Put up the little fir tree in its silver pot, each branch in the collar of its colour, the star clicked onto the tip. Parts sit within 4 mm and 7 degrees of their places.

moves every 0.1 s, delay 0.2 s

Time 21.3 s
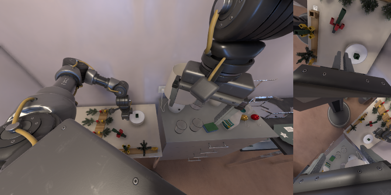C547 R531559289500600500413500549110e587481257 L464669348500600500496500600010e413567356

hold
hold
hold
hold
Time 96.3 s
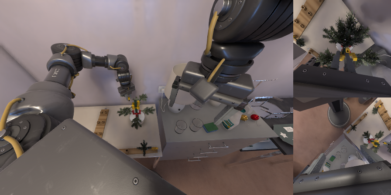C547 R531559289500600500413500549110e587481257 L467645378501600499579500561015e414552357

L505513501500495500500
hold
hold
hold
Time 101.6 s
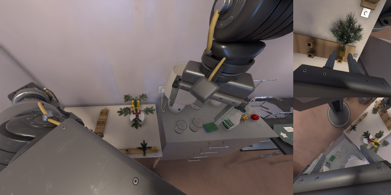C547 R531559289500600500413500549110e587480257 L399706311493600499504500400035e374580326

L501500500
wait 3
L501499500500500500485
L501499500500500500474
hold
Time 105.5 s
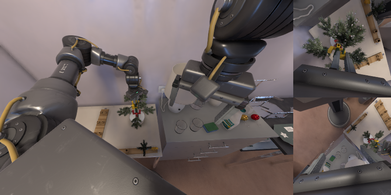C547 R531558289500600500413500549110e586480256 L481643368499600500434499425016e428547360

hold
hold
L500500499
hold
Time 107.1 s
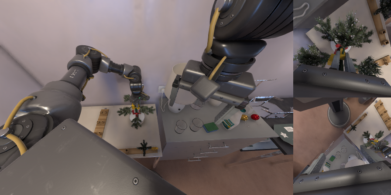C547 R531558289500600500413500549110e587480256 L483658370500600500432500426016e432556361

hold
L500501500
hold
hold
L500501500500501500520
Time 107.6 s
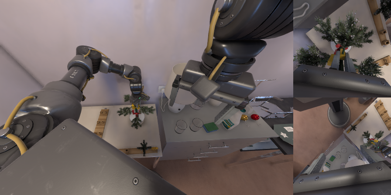C547 R531558289500600500413500549110e587480257 L483658370500600500432500426016e432556361

L500500500
hold
L500498500
hold
L500496499
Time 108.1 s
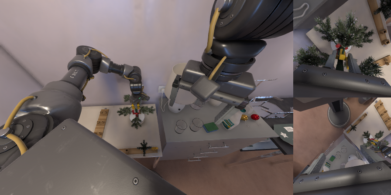C547 R531558289500600500413500549110e587480256 L483658370500600500432500427035e432556361

L500487499
L501477496500501500500
L504469481500506500500
L506467464500512500500
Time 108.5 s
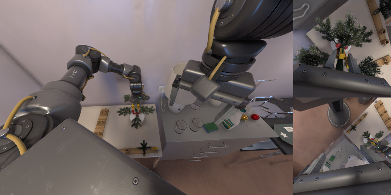C547 R531558289500600500413500549110e587480256 L483656369500600500432500427036e432555361

L509468450500517500500
L510472444500519500500
L511485439499521501500
L511500439499521501500
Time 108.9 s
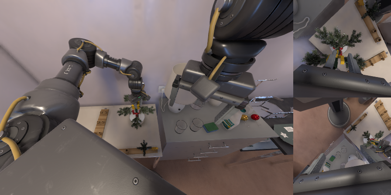C547 R531558289500600500413500549110e587480256 L485643358501600501422501437036e431547361

L511517442499520501500
L510530446500519500500
L509541452500517500500e546537499
L508546456499515500500
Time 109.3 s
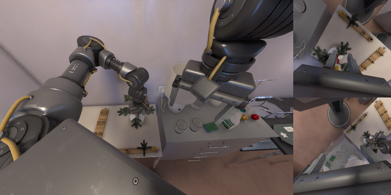C547 R531558289500600500413500549110e587480257 L489642335500600500408500461036e442548362

L507548460499513500500
L507549462500513500500
L506547466500512499500
L505545470500510500500
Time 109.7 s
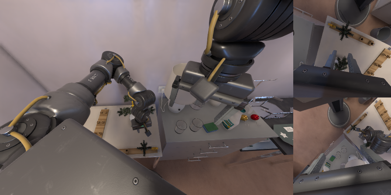C547 R531559289500600500413500549110e587481257 L492660317500600500402499481036e459565360

L503540479500507500500
L502535488500504500500
L500529496e496521493
L500524499
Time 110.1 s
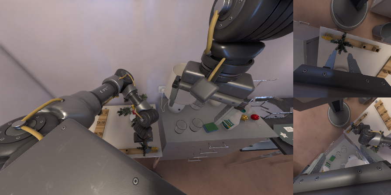C547 R531559289500600500413500549110e587481257 L494678305499600500400499495036e467584354

L500515500
L500506500
hold
hold
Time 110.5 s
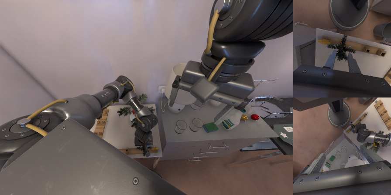C547 R531559289500600500413500549110e587481257 L494687304500600500400500496036e466591351

hold
hold
L500500500500500500485
hold
L501499499
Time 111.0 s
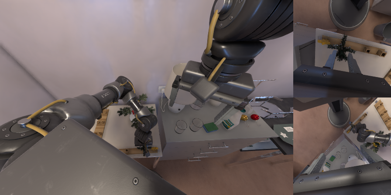C547 R531559289500600500413500549110e587481257 L494687304500600500400500496036e466591351

hold
L501499500500500500488
L500500500
hold
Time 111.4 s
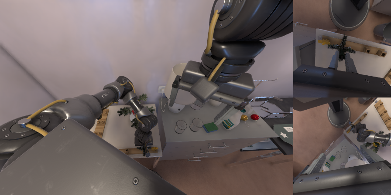C547 R531559289500600500413500549110e587481257 L495687304500600500400500496021e466591351

hold
L499495500
L500485500
L500474500
L500468500
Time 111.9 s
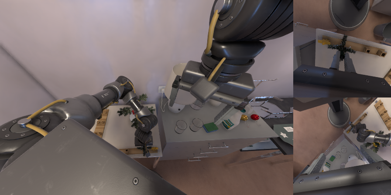C547 R531559289500600500413500549110e587481257 L495687304500600500400500496015e466590351

L499461502500498500500
L499452504500495500500
L497444508500491500500e507446511
L495441512500487500500e505431510
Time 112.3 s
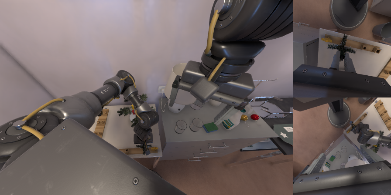C547 R531559289500600500413500549110e587481257 L494675304500600500400500495015e469582354

L494440516500482500500e496424509
L492442519500479501500
L491444523500476501500e469433504
L490446526499473500500e467417493
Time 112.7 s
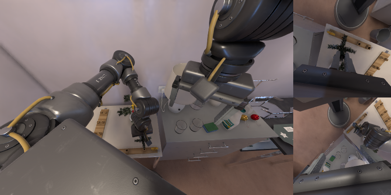C547 R531559289500600500413500549110e587481257 L493652308501600500402501479015e470557358

L489449530499471500500e461416487
L489452536500470500500
L488458542500469500500
L487465550500468500500
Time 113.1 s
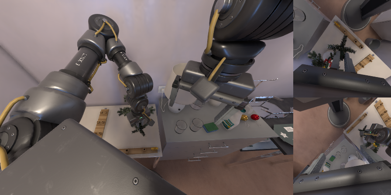C547 R531559289500600500413500549110e587481256 L489630318500600500416500446015e457526357

L487474555500469500500
L488482559500470500500e458505496
L488488560501471500500e467515500
L488492560501472501500
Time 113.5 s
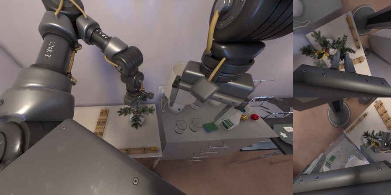C547 R531559289500600500413500549110e587481257 L485616337500600500446500416015e434515354

L489496557501474501500
L490499554501476501500
L492503545501480500500
L495508532501486500500
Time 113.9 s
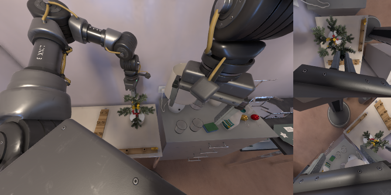C547 R531559289500600500413500549110e587481257 L480612360500600499482499402015e424519353

L497510518501492500500
L499507507
hold
hold
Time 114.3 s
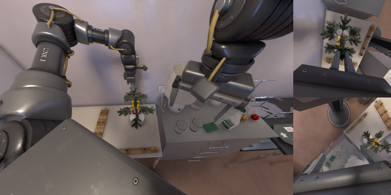C547 R531559289500600500413500549110e587481256 L478614374500600500504500400015e424523354

hold
hold
hold
hold
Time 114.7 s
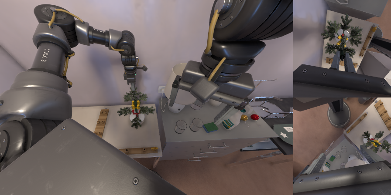C547 R531559289500600500413500549110e587481257 L478615375500600500504500400015e424523355

L501504500
L501509499499499500500
L501513499
L500514499
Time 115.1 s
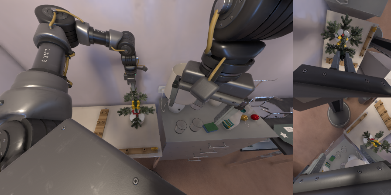C547 R531559289500600500413500549110e587481257 L478616375500600500504500400015e424523355

L500513500
L500512500
L500510500
L500508499
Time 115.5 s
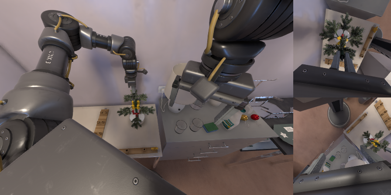C547 R531559289500600500413500549110e587481257 L478621375500600499505499400015e425527356

hold
hold
hold
hold
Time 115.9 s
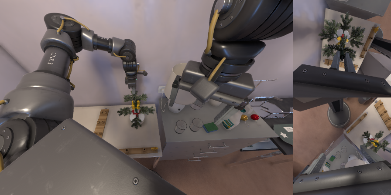C547 R531559289500600500413500549110e587481257 L478624375500600500505499400015e425529357

L500501500500500500520
hold
L500500500
hold
L500497500
L500496500
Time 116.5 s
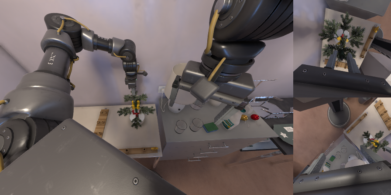C547 R531559289500600500413500549110e587481257 L478624375500600499505499400035e425529357

L500486500
L502476497
L508473485e500481494
L516479471500501500497e506483496
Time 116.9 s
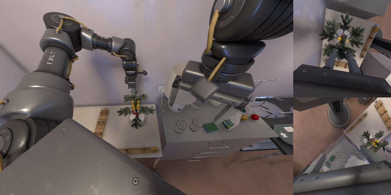C547 R531559289500600500413500549110e587481257 L478622375500600500505500400035e425527356

L523496457e515491500
L527515450
L529530447
L528536450
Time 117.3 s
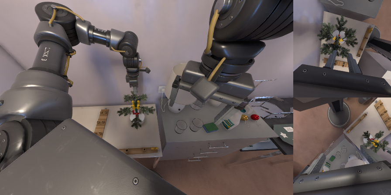C547 R531559289500600500413500549110e587481257 L483614365500600500504500400032e427522355

L526541453
L524544455
L522547458e548534506
L521549460e550539502
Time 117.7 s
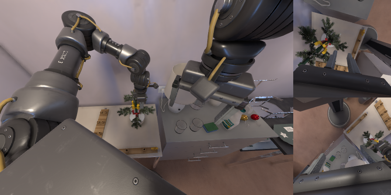C547 R531559289500600500413500549110e587480257 L493628345500600500504500400032e442529359

L520552462e549543499
L519553464e546550496
L518555466e542552491
L518556467
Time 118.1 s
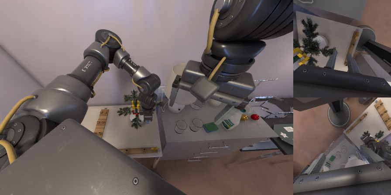C547 R531559289500600500413500549110e587480257 L502647329500600500504500400032e462544360

L517555468
L516554470
L514554474
L512554478501501500500e514553478
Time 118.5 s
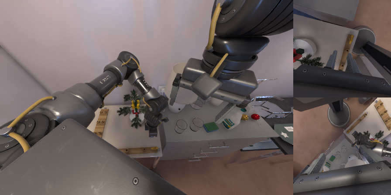C547 R531557289500600500413500549110e586480256 L509668315500600499504499400032e477564355

L509552483e503552479
L506549487
L502544494
L501536498e489533488
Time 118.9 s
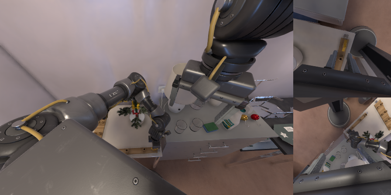C547 R531559289500600500413500549110e586481257 L514691306500600500503500400032e483586347

L500530500e487529490
L500525500
L500515501
L500506500
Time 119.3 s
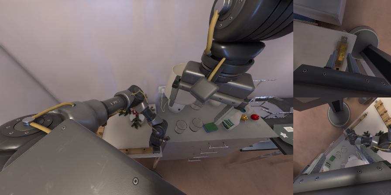C547 R531559289500600500413500549110e587481257 L514706304499600500503500400032e480600341

hold
hold
hold
L501500500500499500484
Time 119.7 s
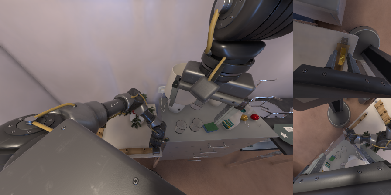C547 R531559289500600500413500549110e587480257 L514710304500600500503500400032e480603340

L501500500500499500475
hold
L501500500
hold
hold
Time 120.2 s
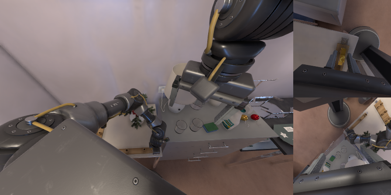C547 R531559289500600500413500549110e587481257 L515710304500600500504500400032e480603340

hold
L500498500
L500489500
L499477501
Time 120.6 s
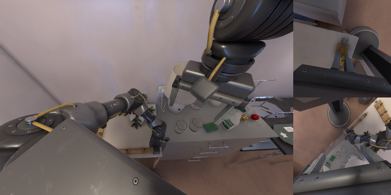C547 R531559289500600500413500549110e587481257 L515710304500600500504500400012e480603339

L496464506500496500500
L493455513500491500500
L490447520500487500500
L487443524499485500500
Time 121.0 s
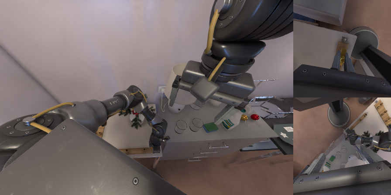C547 R531559289500600500413500549110e587481257 L514702305500600500506500400012e479598343

L485440526499484501500e480452525
L485440526500483501500e480450522
L485440526500482501500e478449519
L485440527500482501500
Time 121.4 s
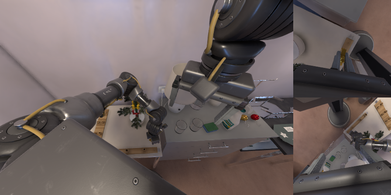C547 R531559289500600500413500549110e587481257 L510680314501600500525500403012e472582353

L485441528500482501500e474445513
Re500500500 L484441529500482500500e472438509
L483441530500480500500e468438505
L482443531499479500500
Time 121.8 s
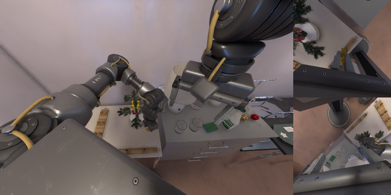C547 R531559289500600500413500549110e587481257 L504657325500600500547500412012e462562360

L481445533499478501500e460451497
L480448536500477501500e461450493
L479450540500474501500e461456490
L477455542500472500500e459467489
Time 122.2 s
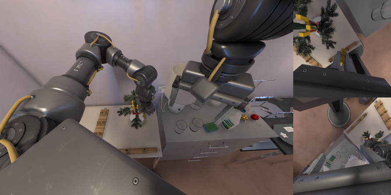C547 R531559289500600500413500549110e587481257 L497634337500600500570499428012e447540361

L475461546500470500500e464469487
L473466550500468500500e469475487
L473473549500468501500e475485490
L475479545500470501500e481494494
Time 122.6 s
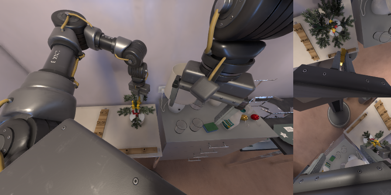C547 R531559289500600500413500549110e587480257 L490618351500600500589499454012e432525357

L482490535501478501500
L488499524501485500500
L494504511501493500500
L498502504
